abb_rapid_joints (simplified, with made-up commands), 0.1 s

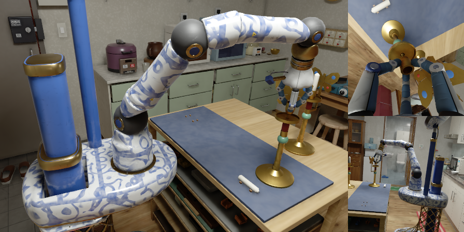R joints 59 34 56 73 -13 76 -55, 567 -157 1089, 22 22 -95, 66 69 31, 24, tips 0 -20 146, 17 11 146, -17 10 146. Torso joints 482. Base. Camera -70 -757 1410, 31 85 -43, 94 -34 2
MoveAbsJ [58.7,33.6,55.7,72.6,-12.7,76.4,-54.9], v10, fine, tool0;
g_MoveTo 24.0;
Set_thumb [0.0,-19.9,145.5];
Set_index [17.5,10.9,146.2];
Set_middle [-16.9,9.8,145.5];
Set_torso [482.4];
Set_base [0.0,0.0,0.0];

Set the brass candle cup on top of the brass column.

MoveAbsJ [58.8,33.3,55.6,73.3,-12.7,76.1,-54.8], v30, fine, tool0;
g_MoveTo 9.5;
Set_thumb [-1.0,-8.3,139.9];
Set_index [-1.3,1.3,136.2];
Set_middle [-0.1,4.2,137.5];
Set_base [0.1,0.0,0.0];
